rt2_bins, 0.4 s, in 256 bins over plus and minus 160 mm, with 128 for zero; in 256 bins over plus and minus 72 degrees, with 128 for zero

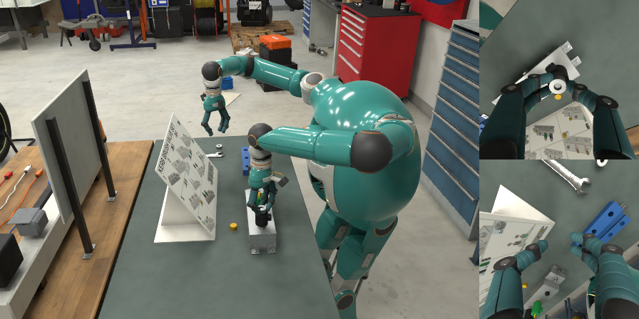R 419 -297 177, 0 1 -100, -93 -37 0, 34, tips 0 -26 145, 12 25 147, -12 25 147. L 417 179 133, 0 -1 -100, 83 55 -1, 18, tips 0 18 145, 12 -17 146, -12 -18 147. Base. Camera 755 1065 830, -26 -83 -49, -95 32 -4

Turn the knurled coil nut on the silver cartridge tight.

0 128 128 128 128 128 128 187 128 128 128 128 128 128 128 128 128 128 127 128 128 127 39 248 128 125 127 128 130 127 128 130 128 128 128 128
